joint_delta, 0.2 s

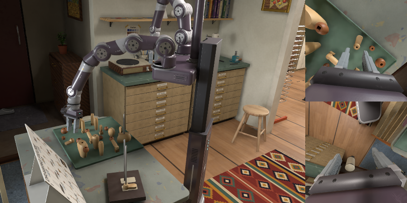R joints 20 11 23 129 0 17 -20, 307 -277 358, 0 0 -100, 0 100 0, 94. L joints 25 87 8 56 -21 26 -102, 496 429 82, 1 18 -98, 99 -11 -1, 40. Torso joints 975. Base. Camera -376 1427 799, 34 -86 -39, -92 -38 4

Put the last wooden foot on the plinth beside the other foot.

R500500500500500500499500 L501522497480500496501500 B500500500
